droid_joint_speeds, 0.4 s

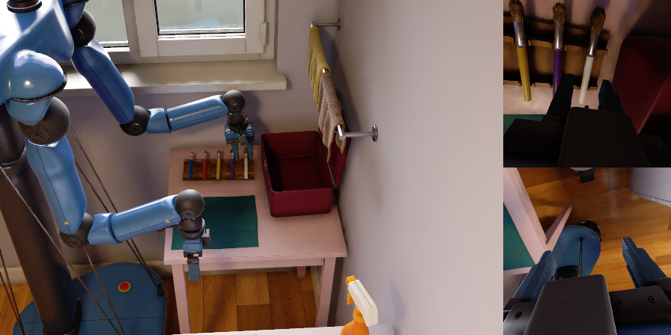R joints 4 -4 120 0 -115 -4, 394 -239 121, 0 0 -100, 0 -100 0, 94. L joints 7 14 89 1 -95 80, 549 271 74, 14 -1 -99, 99 -4 14, 37. Torso joints 672. Base. Camera 495 -1392 1468, 4 75 -66, 100 -5 0

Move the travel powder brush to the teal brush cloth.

[0.00, 0.00, 0.00, 0.00, 0.00, 0.00, 0.00, 0.01, 0.01, -0.09, 0.00, 0.08, -0.01, 0.66, 0.000, 0.000, 0.000, 0.000]
